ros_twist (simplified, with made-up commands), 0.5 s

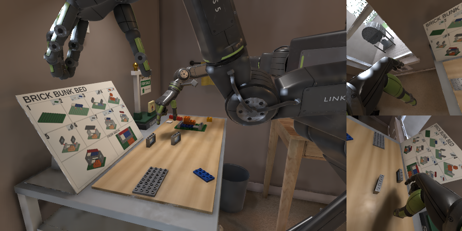R 461 -397 91, 1 1 -100, 80 60 2, 56, tips 15 -2 124, 15 95 125, 7 44 74, -10 40 66, -21 39 59. L 582 135 337, 0 0 -100, -100 0 0, 96, tips 15 12 123, 21 -106 124, 4 -106 125, -13 -107 122, -28 -104 102. Base. Camera 510 443 348, -9 -96 -27, -100 9 0

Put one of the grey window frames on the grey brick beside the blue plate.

right_twist: {linear: {x: 0.135, y: 0.145, z: -0.027}, angular: {x: -0.01, y: 0.01, z: 0.90}}
right_gripper: {position: 0.055}
right_thumb: {thumb_x: 0.000, thumb_y: 0.000, thumb_z: 0.000}
right_index: {index_x: 0.000, index_y: 0.000, index_z: 0.000}
right_middle: {middle_x: 0.000, middle_y: 0.000, middle_z: 0.000}
right_ring: {ring_x: 0.000, ring_y: 0.000, ring_z: 0.000}
right_little: {little_x: 0.000, little_y: 0.000, little_z: 0.000}
left_twist: {linear: {x: 0.001, y: 0.001, z: 0.000}, angular: {x: 0.00, y: 0.00, z: 0.00}}
left_gripper: {position: 0.096}
left_thumb: {thumb_x: 0.000, thumb_y: 0.000, thumb_z: 0.000}
left_index: {index_x: 0.000, index_y: 0.000, index_z: 0.000}
left_middle: {middle_x: 0.000, middle_y: 0.000, middle_z: 0.000}
left_ring: {ring_x: 0.000, ring_y: 0.000, ring_z: 0.000}
left_little: {little_x: 0.000, little_y: 0.000, little_z: 0.000}
cmd_vel: {linear: {x: 0.000, y: 0.000}, angular: {z: 0.000}}
